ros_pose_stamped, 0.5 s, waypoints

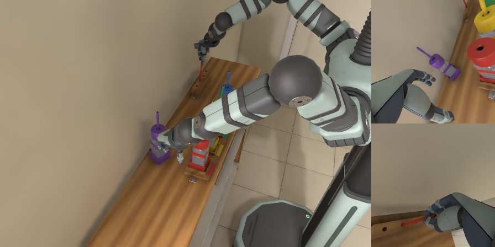R 604 -269 163, 0 0 -100, 65 -76 0, 0, tips 13 34 104, 20 45 105, 5 47 105, -8 35 51. L 503 304 171, 1 0 -100, -87 49 -1, 70, tips 13 2 105, 20 -81 106, 5 -81 106, -8 -34 55. Base. Camera 245 875 875, 26 -69 -68, -93 -37 2
right_pose: {position: {x: 0.6038, y: -0.2693, z: 0.1634}, orientation: {x: -0.939, y: -0.344, z: -0.003, w: 0.001}}
right_gripper: {position: 0.0000}
right_thumb: {thumb_x: 0.0129, thumb_y: 0.0338, thumb_z: 0.1042}
right_index: {index_x: 0.0203, index_y: 0.0451, index_z: 0.1051}
right_middle: {middle_x: 0.0052, middle_y: 0.0470, middle_z: 0.1051}
right_ring: {ring_x: -0.0084, ring_y: 0.0346, ring_z: 0.0515}
left_pose: {position: {x: 0.5028, y: 0.3044, z: 0.1707}, orientation: {x: -0.503, y: 0.864, z: -0.001, w: 0.006}}
left_gripper: {position: 0.0697}
left_thumb: {thumb_x: 0.0132, thumb_y: 0.0017, thumb_z: 0.1046}
left_index: {index_x: 0.0204, index_y: -0.0806, index_z: 0.1057}
left_middle: {middle_x: 0.0049, middle_y: -0.0807, middle_z: 0.1055}
left_ring: {ring_x: -0.0083, ring_y: -0.0338, ring_z: 0.0555}
base: {forward: 0.0000, left: 0.0000, turn_left: 0.000}

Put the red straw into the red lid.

right_pose: {position: {x: 0.6017, y: -0.2672, z: 0.2023}, orientation: {x: -0.937, y: -0.349, z: -0.003, w: -0.001}}
right_thumb: {thumb_x: 0.0129, thumb_y: 0.0386, thumb_z: 0.1026}
right_index: {index_x: 0.0193, index_y: 0.0431, index_z: 0.1042}
right_middle: {middle_x: 0.0051, middle_y: 0.0447, middle_z: 0.1041}
left_pose: {position: {x: 0.5018, y: 0.3041, z: 0.1713}, orientation: {x: -0.503, y: 0.864, z: -0.001, w: 0.006}}
left_thumb: {thumb_x: 0.0130, thumb_y: 0.0017, thumb_z: 0.1045}
left_index: {index_x: 0.0204, index_y: -0.0807, index_z: 0.1057}
left_middle: {middle_x: 0.0048, middle_y: -0.0814, middle_z: 0.1054}
left_ring: {ring_x: -0.0083, ring_y: -0.0338, ring_z: 0.0556}
